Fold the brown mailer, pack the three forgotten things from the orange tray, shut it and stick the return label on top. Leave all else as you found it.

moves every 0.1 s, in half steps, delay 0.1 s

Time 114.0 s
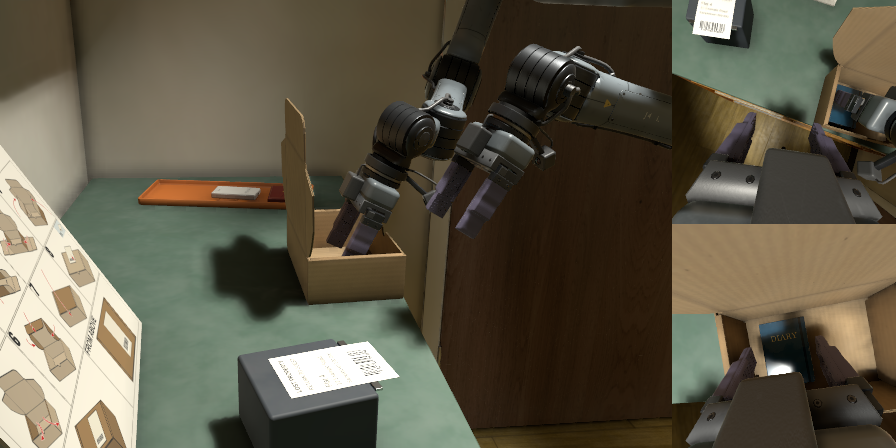C520 R502599495457590491481500598086e556545582 L537575460450585483469501595076e644551497

R491432554502504499500
R486462582501506497500
R487490598501506497500
R487500606502506496500
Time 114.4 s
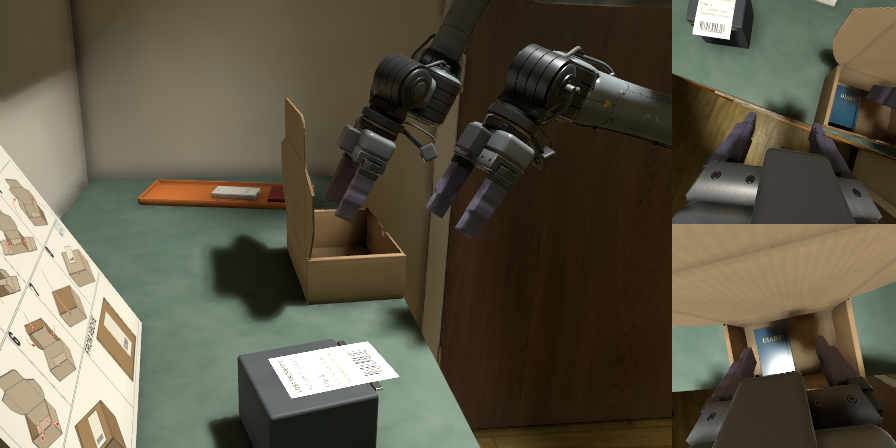C520 R500584506457590492483501599086e548544593 L537575460450585483469501595076e644551497

R484500605502508496500
R483500603501508497500
R486500604501508497500
R486500604501508497500
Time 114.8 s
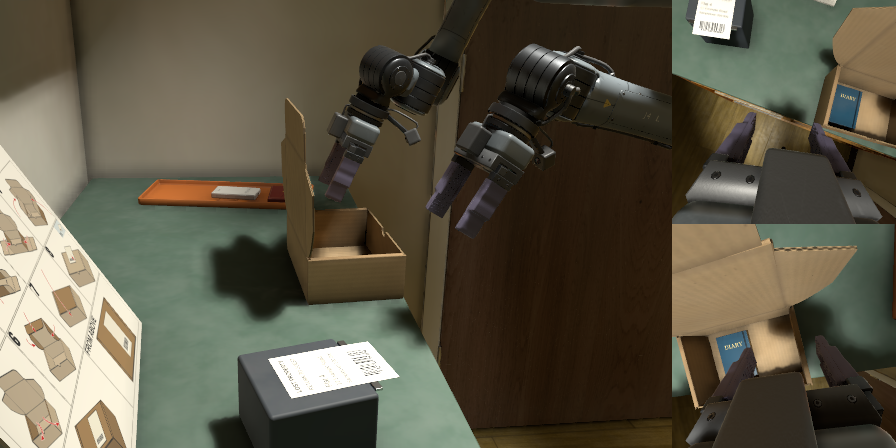C520 R497584529459591495488501599086e552546611 L537575460450585483469501595076e644551497

R485500602501506497500
R482502602501506497500
R478502599501508497500
R469502596501508497500
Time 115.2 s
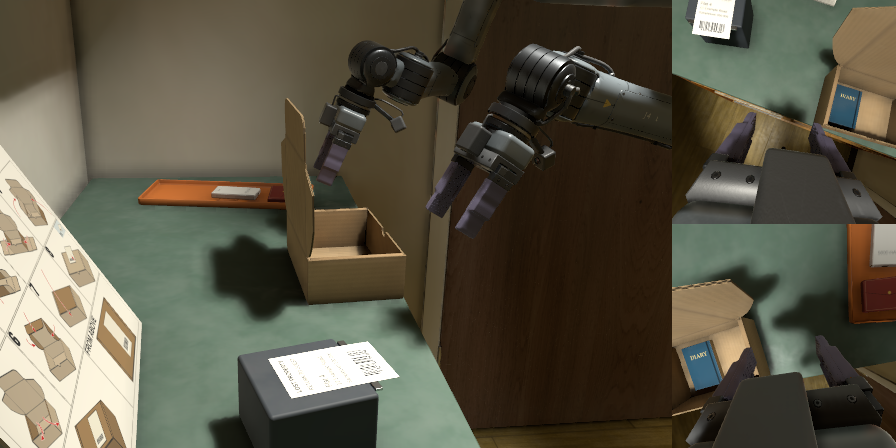C520 R493584552462592496493501600086e565548623 L537575460450585483469501595076e644551497

R456504592502508496496
R443510587502508496500
R433512579501508497493
R426514569501506497500
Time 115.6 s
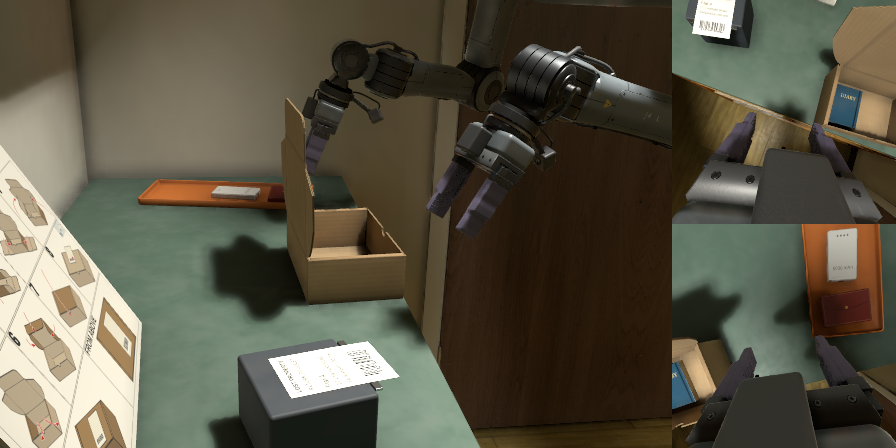C520 R484585573464593499499501600086e577551618 L537575460450585483469501595076e644551497

R423516564502506499500
R419516562502508499497
R419514562501508497494
R416512562501506497500
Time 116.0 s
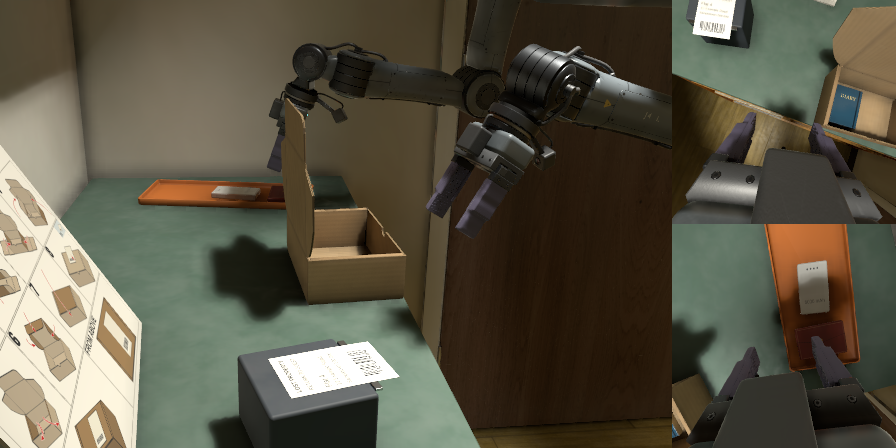C520 R468589589467594501504500600076e572552605 L537575460450585483469501595076e644551497

R418512561501506497500
R426512555499506498500
R438510544500506500500
R465506524
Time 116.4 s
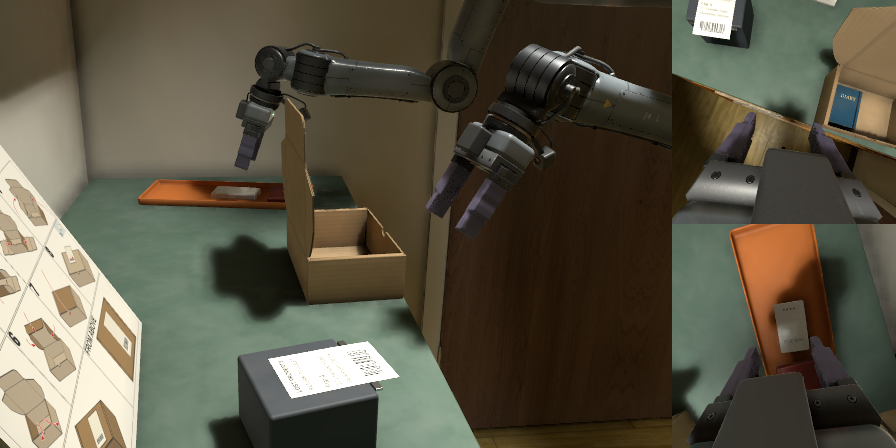C520 R451592603469595502509500600073e557548600 L537575460450585483469501595076e644551497

R487500506500500500497
R498498497500500500500
hold
hold
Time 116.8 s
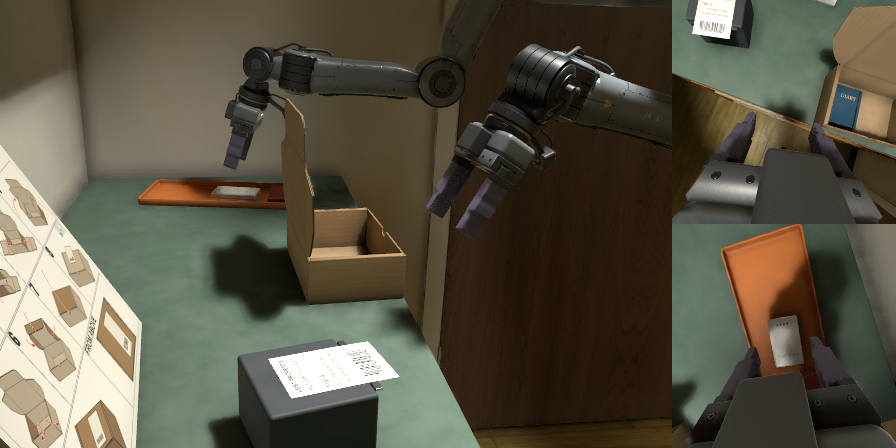C520 R446593606470595503510500599073e552546599 L537575460450585483469501595076e644551497

R500500500
hold
hold
hold
R500532500500500500503
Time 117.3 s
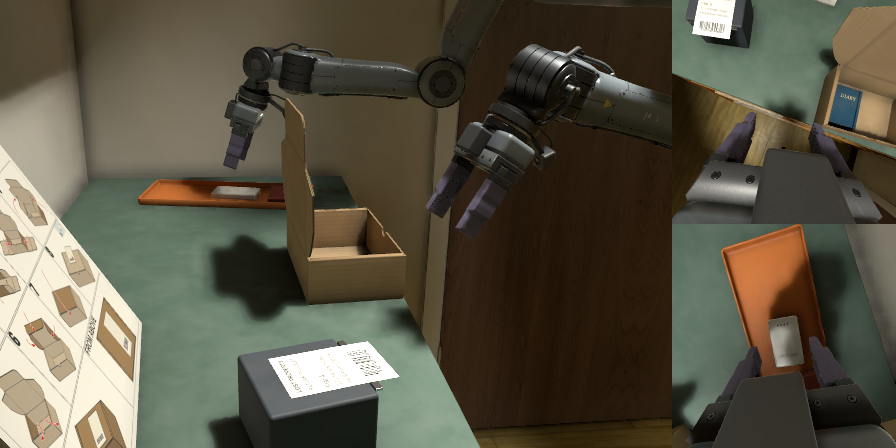C520 R446593606469595503511500599070e552546599 L537575460450585483469501595076e644551497

R500562500
R501564497500502500500
R499548498
R498538501
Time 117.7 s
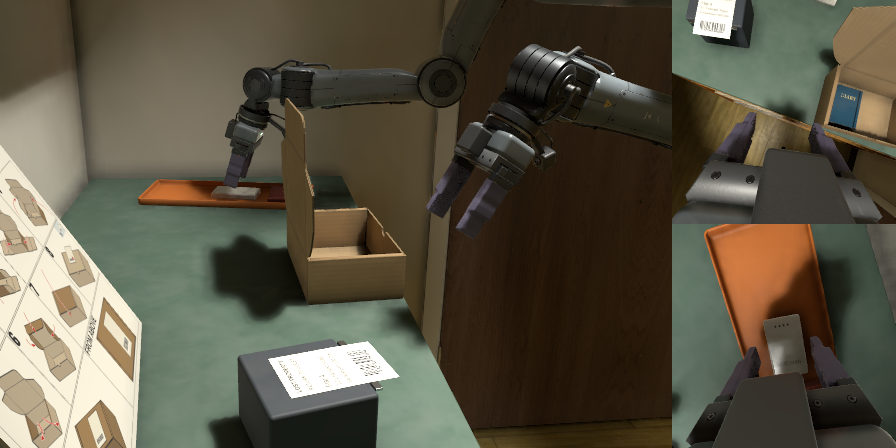C520 R446604605470595503511500599073e552546597 L537575460450585483469501595076e644551497

R500532500
R502520499
hold
hold
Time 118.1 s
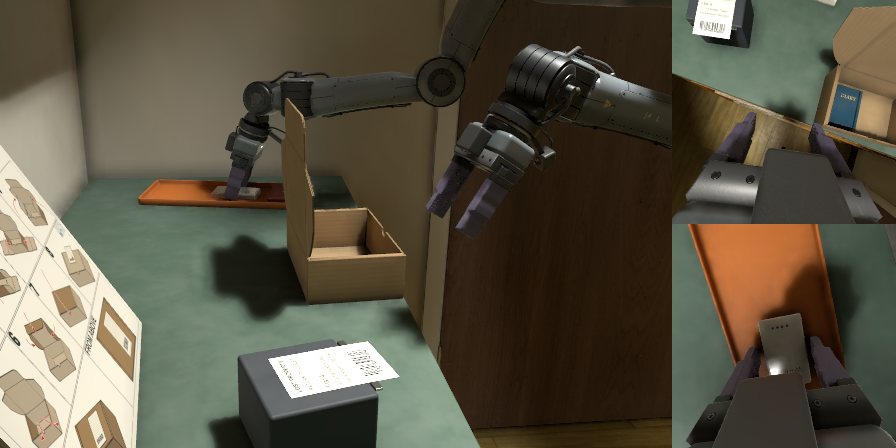C520 R446610605469595503511500599073e552546596 L537575460450585483469501595076e644551497

R500500500500500500460
R500500500500500500460
R500500500500500500460
hold
R500500500500500500460
